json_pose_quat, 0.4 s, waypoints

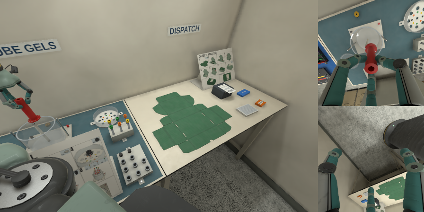R 308 -459 1300, 0 0 -100, 0 100 0, 142, tips 0 -82 147, 71 41 147, -71 41 147. L 143 790 1145, 0 -1 -100, 97 -25 0, 21, tips 0 19 146, 17 -9 146, -15 -8 146. Base. Head 33 40. Camera 93 47 1505, 64 41 -65, 54 -84 0
{"right": {"position": [0.308, -0.459, 1.300], "rotation": [0.001, 0.000, -1.000, 0.000], "gripper": 0.142, "thumb": [0.000, -0.082, 0.147], "index": [0.071, 0.041, 0.147], "middle": [-0.071, 0.041, 0.147]}, "left": {"position": [0.143, 0.790, 1.145], "rotation": [0.001, 0.792, 0.610, -0.003], "gripper": 0.021, "thumb": [0.000, 0.019, 0.146], "index": [0.017, -0.009, 0.146], "middle": [-0.015, -0.008, 0.146]}, "base": [0.000, 0.000, 0.000], "head": [0.572, 0.700]}

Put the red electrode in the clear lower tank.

{"right": {"position": [0.309, -0.459, 1.300]}, "left": {"position": [0.130, 0.804, 1.135], "rotation": [0.002, 0.787, 0.617, 0.000], "gripper": 0.006, "thumb": [0.001, 0.000, 0.137], "index": [-0.005, 0.006, 0.132], "middle": [0.003, 0.004, 0.135]}}
